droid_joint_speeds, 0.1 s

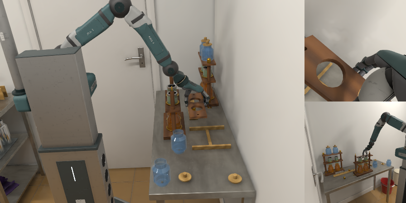R joints 86 48 104 -10 5, 116 -589 198, 5 -1 -100, 0 -100 1, 75, tips 16 3 125, 24 93 126, 6 93 125. Torso joints 781. Base. Camera -1173 -473 847, 90 7 -43, 4 -100 -9

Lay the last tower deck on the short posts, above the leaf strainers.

[0.02, 0.00, 0.00, 0.00, -0.01, 0.38, 0.000, 0.000, 0.000, 0.000, 0.000, 0.000, 0.000, 0.000, 0.000, 0.000, 0.249, 0.000, 0.00]
